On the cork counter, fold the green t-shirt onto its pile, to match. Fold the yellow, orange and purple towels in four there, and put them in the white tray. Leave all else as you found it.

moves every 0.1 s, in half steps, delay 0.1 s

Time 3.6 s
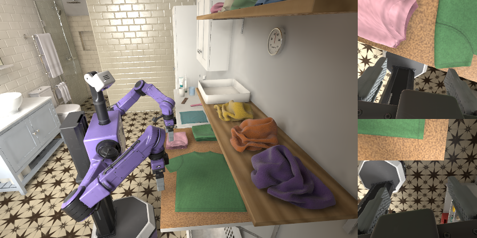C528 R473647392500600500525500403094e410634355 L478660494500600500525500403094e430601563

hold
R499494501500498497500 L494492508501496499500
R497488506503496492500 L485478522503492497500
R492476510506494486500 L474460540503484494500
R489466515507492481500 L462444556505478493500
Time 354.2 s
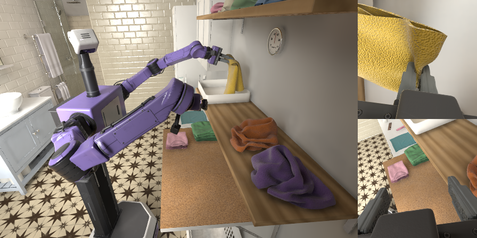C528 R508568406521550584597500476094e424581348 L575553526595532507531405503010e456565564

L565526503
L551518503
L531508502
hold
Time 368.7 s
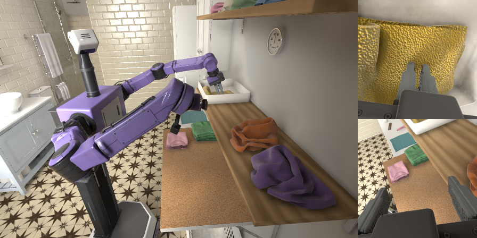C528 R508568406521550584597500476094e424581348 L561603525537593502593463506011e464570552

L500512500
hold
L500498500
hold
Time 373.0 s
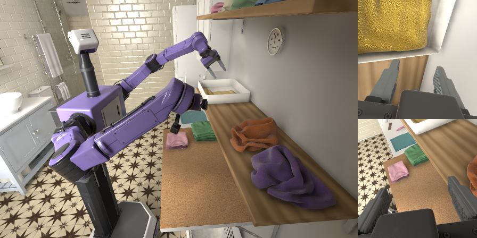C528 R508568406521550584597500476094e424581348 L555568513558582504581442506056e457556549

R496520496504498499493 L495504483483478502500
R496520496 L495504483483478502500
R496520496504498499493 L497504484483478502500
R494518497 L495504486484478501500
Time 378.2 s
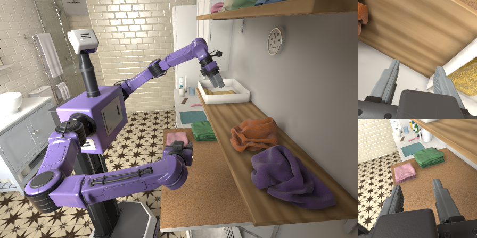C528 R500606397517526595598501482049e407598338 L549576481548587486474529592056e463561538

R494518497504498499500 L498506483484480506500
R494518497504498499500 L499506484484480506500
R496518496 L499506484485480508500
R496518496503500500500 L500508482485480508500
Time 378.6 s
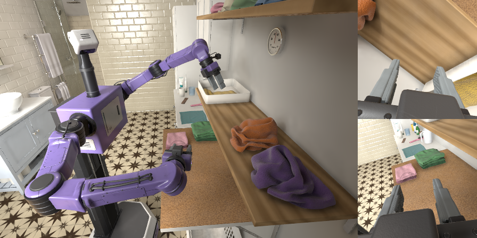C528 R499609397516523596599500483049e407601338 L549577478546587483461537585056e464562536

R496518496504500499500 L498508480484480509500
R496520496 L500508482483478508500
R494520497504498499500 L498506483484478506500
R494518497 L498506483484480506500
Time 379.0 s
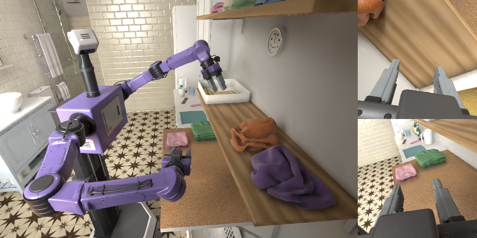C528 R498612396516521596599500484049e406601338 L549579474544588481449542575056e464563534

R494518497503498500500 L498506483484480506500
R496518496503500500500 L501506483484480506500
R496518496504500499500 L500506482484480506500
R496518496504498499500 L500506482484480506500
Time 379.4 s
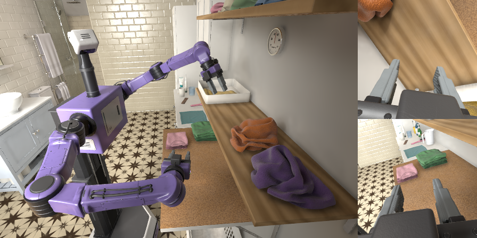C528 R497616395515519597599500484049e405602338 L549580471543587477437547562056e465565532

R496518496504498499500 L498506483483480508500
R494518497 L499506484484480509500
R494518497503500500500 L501508483484480509500
R494518497504500499500 L501508483485478508500
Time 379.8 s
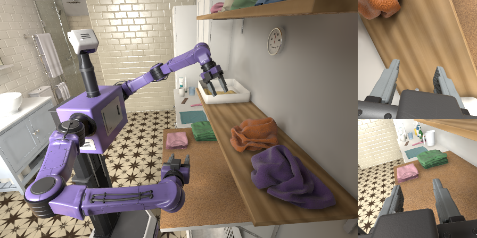C528 R497619394515517597599500485049e405603338 L549581468542587474429549550056e466566532

R496518496504498499500 L500508482484478506500
R496520496504498499500 L500506482484480506500
R496518496 L500506482484480506500
R494518497503500500500 L501506483484480506500
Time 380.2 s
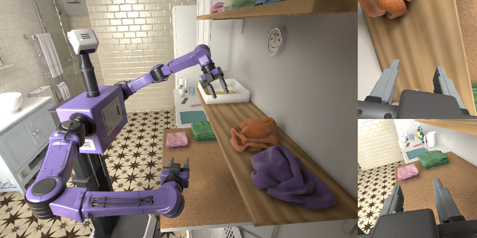C528 R496622393514514598599500486049e405604338 L549582465542586472421550535056e467567531

R496518496503500500500 L499506484484480506500
R494518497504498499500 L498506483484480506500
R496518496504498499500 L498506483483480508500
R496518496 L500506482483480508500e509516495
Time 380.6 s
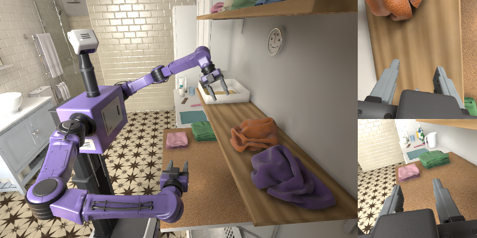C528 R495625393513512598599500487049e405605338 L549584462542585469415550520056e467569530

R496518496503500500500 L501506483484478509500
R494518497504498499500 L501506483485478508500
R494520497 L501506483484478506500
R494520497504498499500 L500506482484480506500
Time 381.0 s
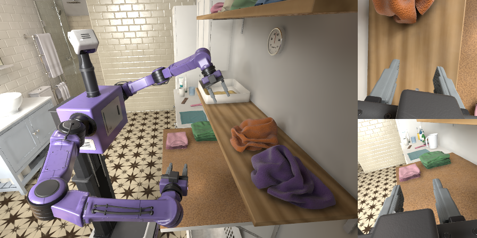C528 R494629392512509599599500487049e405606338 L549585458543584466411546501056e468572529

R496518496 L500506482484480506500
R496518496503500500500 L501504483484480506500
R494518497503500500500 L501506483484480506500
R494518497504500499500 L501506483484480506500
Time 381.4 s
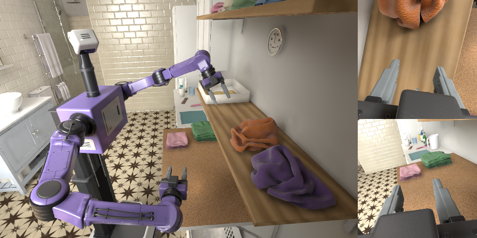C528 R493633391512508599599500488049e405608338 L549586455544582463410542485056e469573529

R494518497504498499500 L500506482484480506500
R496518496 L500506482483480508500
R496520496503498500500 L500506482484480509500
R496518496504500499500 L501508483484478509500
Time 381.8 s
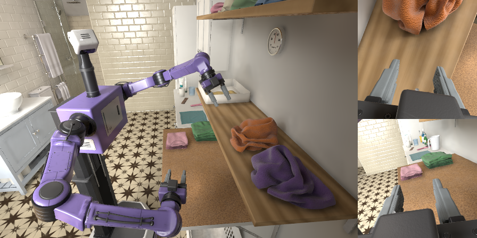C528 R493635390512506599599500489049e406608339 L549587452545580460411536472056e469575529

R497516497 L501506486487482506500
R497510497503500500500
hold
R499500501
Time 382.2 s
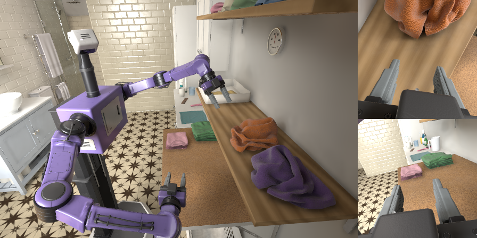C528 R492638390511503599599500489049e406610339 L549588449546579459413531461056e470576528

hold
hold
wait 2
L497500500 B501500500
L493498501 B503500500
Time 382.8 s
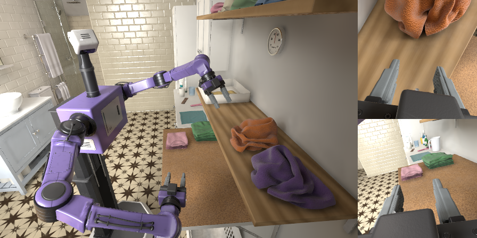C528 R492638390511503599599500489049e406610339 L549588450546579459413531461056e470576528

L487500501 B506500500
L484500503 B508500500
L479502503 B510500500
L476502506 B512500500
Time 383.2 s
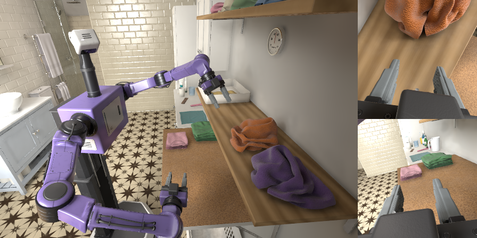C528 R494638390511503599599500489049e408610339 L549588449546579459413531461056e472577530

L469500504 B514500500
L467500505 B515500500
L466500504 B516500500
L464500505 B516500500
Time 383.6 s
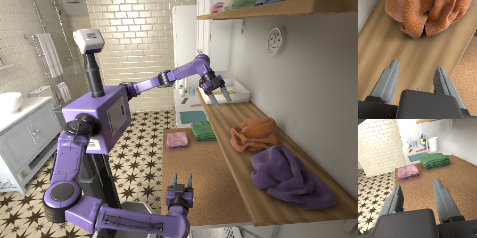C528 R500638389511503599599500489049e415610338 L549588450546579459413531461056e479577535

L463500504 B516500500
L463500504 B516500500
L463500504 B516500500
L466500504 B515500500
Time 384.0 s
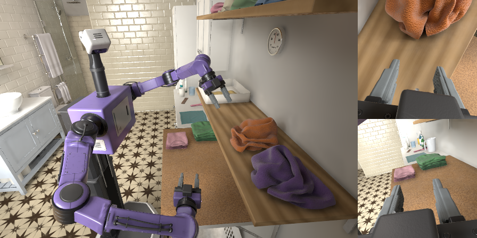C528 R507638388511503599599500489049e422610337 L550588449547579459413531461056e485577539

L469500504 B514500500
L471500504 B512500500
L474498504 B510500500
L479498503 B508500500
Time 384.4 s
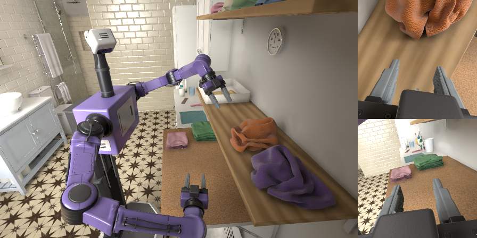C528 R513638387511503599599500489049e427610337 L550588449546579459413531461056e489577541

L484498503 B506500500
L490500501 B504500500
hold
hold
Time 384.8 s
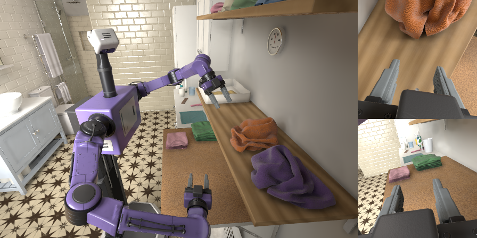C528 R515638387511503599599500489049e429610336 L549588450546579459413531461056e491577542

hold
L508502490499496501494
L520508477496492501500
L533514459493488504494
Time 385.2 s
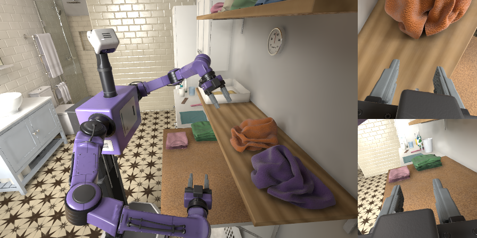C528 R515638387511503599599500489049e429610336 L550588449546579459413531461051e491577542

L542518448491484502500
L547520442490482504500
L547520442490482504500
L547522444490482504500
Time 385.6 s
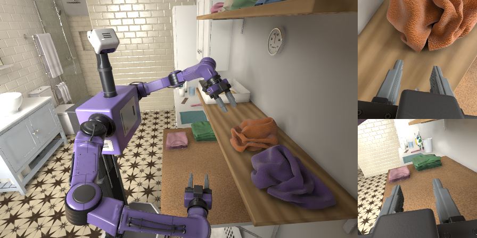C528 R515638387511503599599500489049e429610336 L556591441548578460416527452045e493578532

L547526447491484502500
L545538454493490501500
L542548463
L534548472
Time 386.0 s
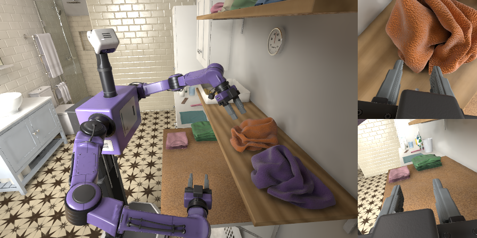C528 R515638387511503599599500489049e429610336 L566597431550577460421522443045e493581517

L525540480
L515524489
hold
hold
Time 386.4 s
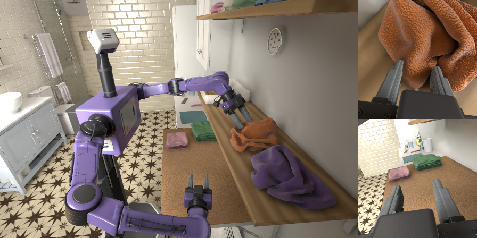C528 R515638387511503599599500489049e429610336 L570603427550577460421522443045e493584513

hold
hold
L500500500500500500493
hold
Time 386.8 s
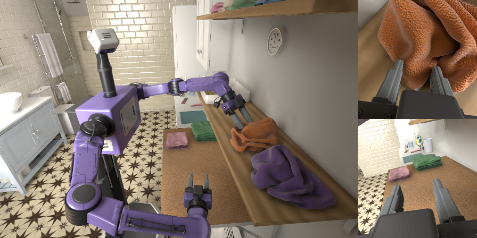C528 R515638387511503599599500489049e429610336 L570603427550577460421522443044e493584513

L500500500500500500493
hold
L500500500500500500493
hold
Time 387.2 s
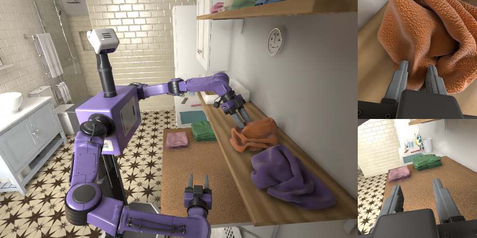C528 R515638387511503599599500489049e429610336 L570603427550577460421522443024e493584513

L500500500500500500493
hold
L499498501500500500493
hold
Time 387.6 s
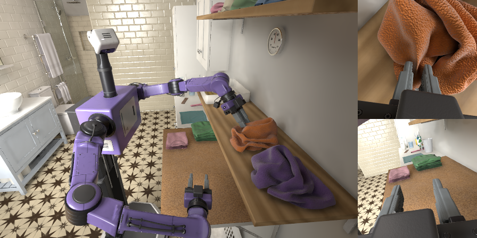C528 R515638387511503599599500489049e429610336 L570603427550577460421522443011e493584513

L500498503500500500496
L501500501
L500500500500500500497
hold
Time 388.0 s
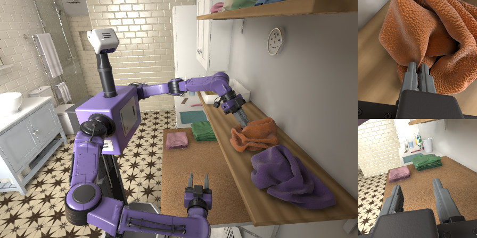C528 R515638387511503599599500489049e429610336 L570603427550577460421522443006e493584513

hold
hold
hold
L500500500500500500504
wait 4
L494482505
L490462509
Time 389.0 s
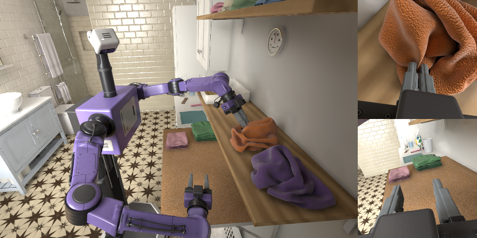C528 R515638387511503599599500489049e429610336 L570603427550577460421522442006e493584513

L481436515
L475420517
L469410520
L468408521
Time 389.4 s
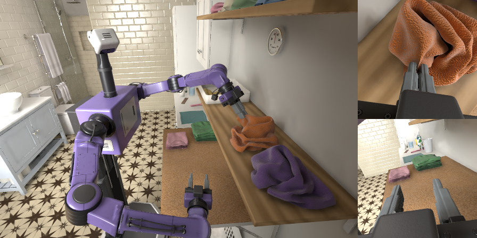C528 R515638387511503599599500489049e429610336 L567592429551576460421522442006e492579515

L460414525503506497500
L452422527503510494500
L443430532505514493500
L437432535505514493500
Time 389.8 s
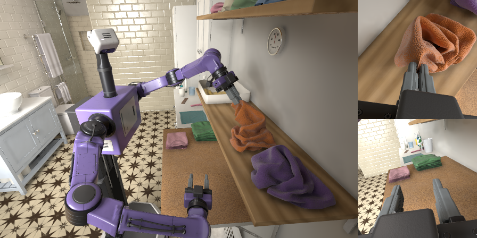C528 R515638387511503599599500489049e429610336 L559577434551576459420524445006e490572519

L434434535506516492500
L432434535506516492500
L433436533506518492500
L432438532507518493500
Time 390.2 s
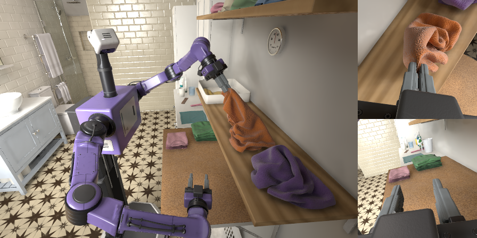C528 R515638387511503599599500489049e429610336 L546564441551574457416531455006e488565530

L429438532506520495500
L426440529507520496500
L425440527507522499500
L424442526507522499500
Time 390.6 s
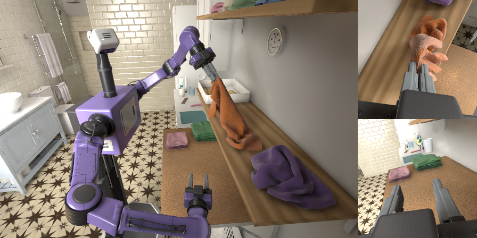C528 R515638387511503599599500489049e429610336 L534553446548575454413535466006e484559536

L424442526507522499500
L426444526507522499500
L435450523504520499500
L449460519503516500500
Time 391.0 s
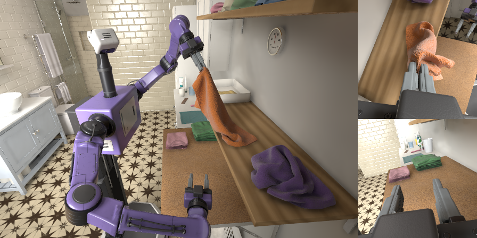C528 R515638387511503599599500489049e429610336 L520543450542576451409537479006e480554540

L470476511
hold
L497498500
hold
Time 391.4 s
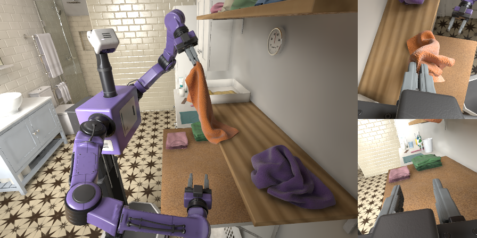C528 R515638387511503599599500489049e429610336 L517540452540577450409537483006e478553541

hold
hold
B497500500
L500500500500502500500 B487500500
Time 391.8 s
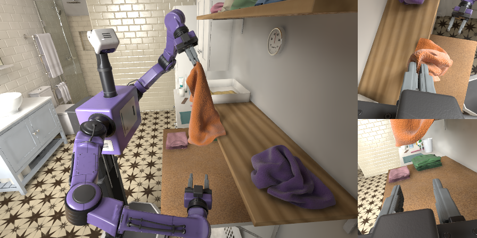C528 R515638387511503599599500489049e429610336 L517540451540577450409537483006e478553541

B471500500
B457500500
B452500500
L480492505500500497500 B457500500
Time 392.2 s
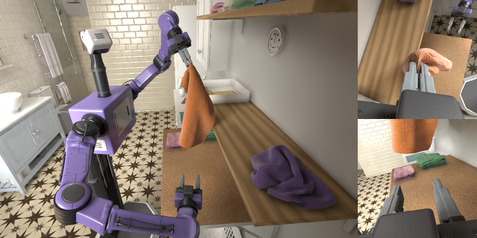C528 R500638389511503599599500489049e414610338 L502540453540577450408537483006e464553542

L497498503 B471500500
hold
hold
hold
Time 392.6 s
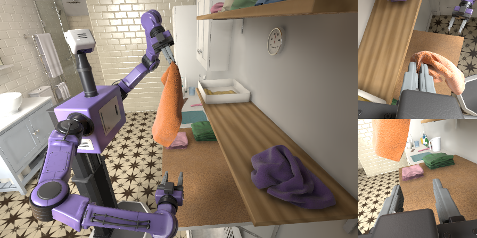C528 R492638390512503599599500488049e406610339 L493540454541576450409537483006e456553544

hold
hold
hold
hold
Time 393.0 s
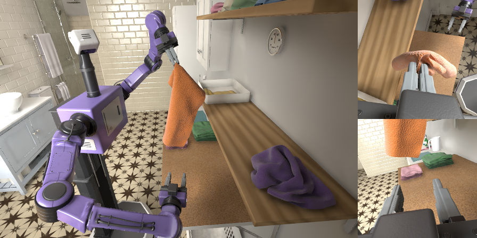C528 R492638390511503599599500489049e406610339 L493540454541576450409537483006e456553543

hold
hold
hold
hold
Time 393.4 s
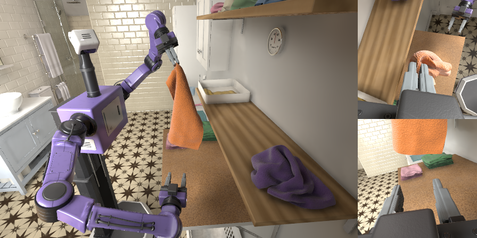C528 R493638390511503599599500489049e406610339 L495540454540577450409537483006e456553543

hold
hold
hold
L503500500
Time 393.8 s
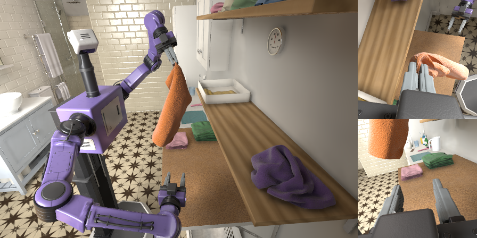C528 R492638390511503599599500489049e406610339 L494540454540577450409537483006e456553543

hold
hold
hold
hold
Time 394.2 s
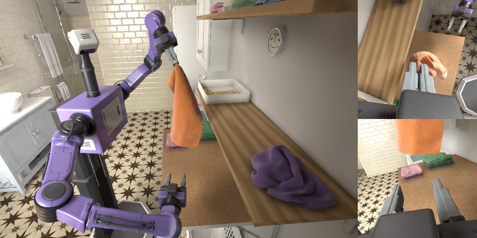C528 R492638390511503599599500489049e406610339 L494540454540577450409537483006e456553543

hold
hold
hold
hold
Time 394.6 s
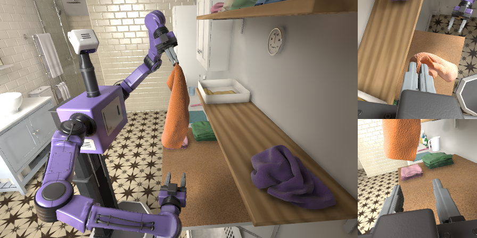C528 R492638390511503599599500489049e406610339 L494540454540577450409537483006e456553543

hold
hold
hold
hold
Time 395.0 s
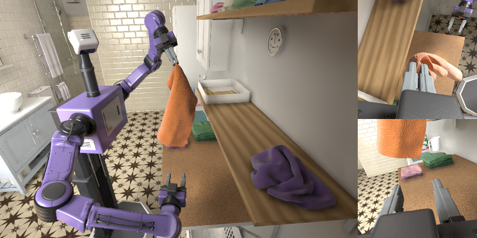C528 R492638390511503599599500489049e406610339 L494540454540577450409537483006e456553543

hold
hold
hold
hold
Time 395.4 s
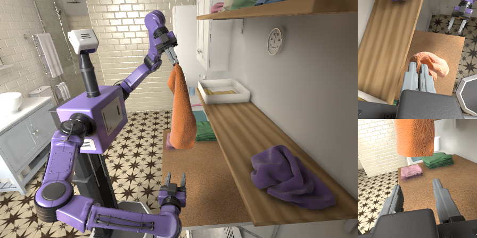C528 R492638390511503599599500489049e406610339 L494540454540577450409537483006e456553543

hold
hold
hold
hold
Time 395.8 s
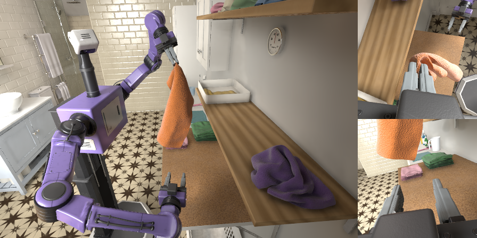C528 R492638390511503599599500489049e406610339 L494540454540577450409537483006e456553543

hold
hold
hold
hold
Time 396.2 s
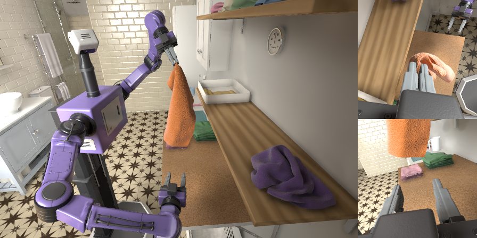C528 R492638390511503599599500489049e406610339 L494540454540577450409537483006e456553543

hold
hold
hold
hold
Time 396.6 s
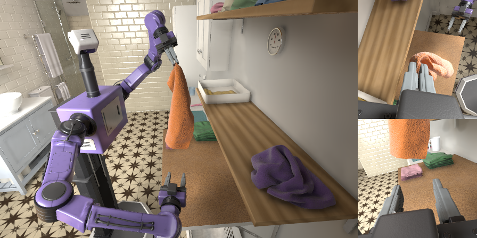C528 R492638390511503599599500489049e406610339 L494540454540577450409537483006e456553543

hold
hold
hold
hold
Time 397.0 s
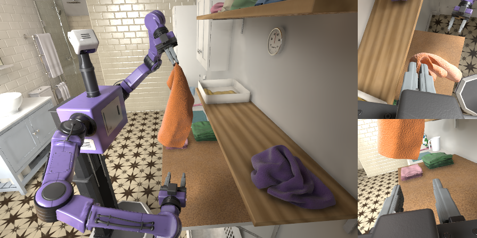C528 R492638390511503599599500489049e406610339 L494540454540577450409537483006e456553543

hold
hold
hold
hold
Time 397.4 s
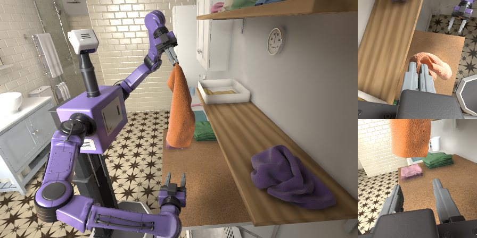C528 R492638390511503599599500489049e406610339 L494540454540577450409537483006e456553543

hold
hold
hold
hold
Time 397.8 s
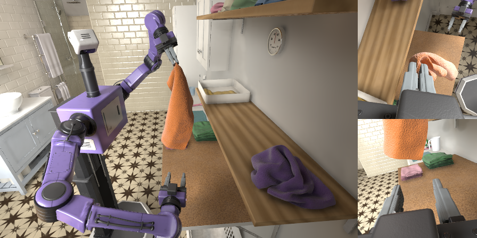C528 R492638390511503599599500489049e406610339 L494540454540577450409537483006e456553543

hold
hold
hold
hold
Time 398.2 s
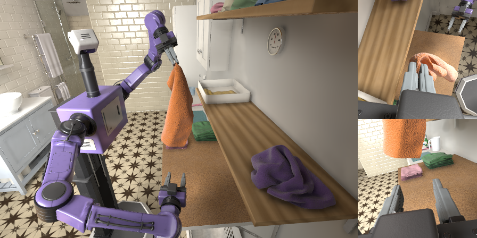C528 R492638390511503599599500489049e406610339 L494540454540577450409537483006e456553543

hold
hold
hold
hold
